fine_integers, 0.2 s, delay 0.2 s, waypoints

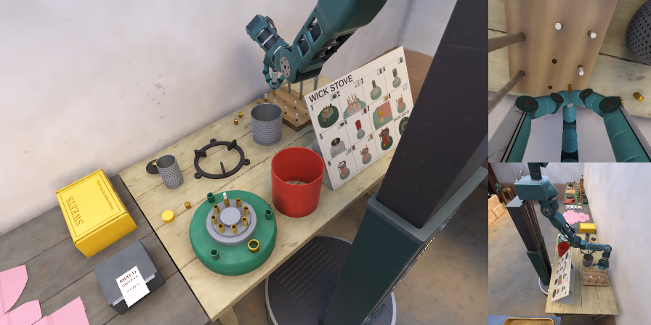R 532 -193 110, 9 0 -100, 31 95 3, 2, tips 0 -7 151, 7 4 152, -11 6 152. Base. Camera -197 460 707, 58 -37 -72, -61 -79 -9
53245,-19265,11039,4828,30161,258,182,0,-749,15133,684,395,15176,-1060,612,15209,0,0,0

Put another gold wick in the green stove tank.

56456,-12370,11567,10651,26566,1487,0,0,314,14533,-817,-448,14173,560,-342,14256,-20,0,4
